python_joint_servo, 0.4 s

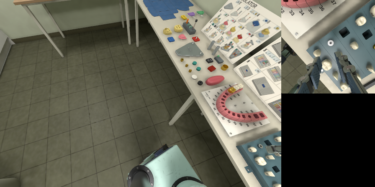R joints 13 13 7 119 -1 48 -60, 426 -45 123, 0 1 -100, 82 -58 0, 33. Torso joints 345. Base. Camera -47 192 614, 24 43 -87, 87 -49 0
arm.servo_j([0.224, 0.232, 0.116, 2.074, -0.023, 0.836, -1.053])
arm.gripper.move(0.033)
torso.move(0.345)
base.move(0.000, 0.000, 0.000)

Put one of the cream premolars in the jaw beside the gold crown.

arm.servo_j([0.451, 0.208, 0.071, 2.158, -0.033, 0.779, -1.653])
